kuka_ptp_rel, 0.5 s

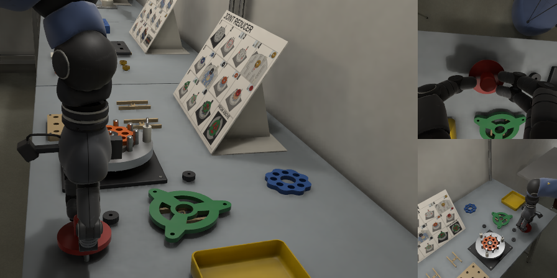R joints 30 131 -39 122 -68 31 31, 339 -717 38, -1 7 -100, 30 95 6, 37, tips 0 -31 158, 15 29 161, -15 28 160. Torso joints 410. Base. Camera 140 -1259 450, 56 72 -41, 81 -58 8

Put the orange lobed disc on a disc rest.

PTP_REL {A1 -0.14, A2 0.70, A3 0.87, A4 -0.35, A5 -0.54, A6 1.11, A7 -0.39}
GRIP(39.5)
SET_thumb({thumb_x 0.0, thumb_y -1.2, thumb_z 0.4})
SET_index({index_x 0.0, index_y 1.2, index_z -0.1})
SET_middle({middle_x 0.0, middle_y 1.5, middle_z 0.0})
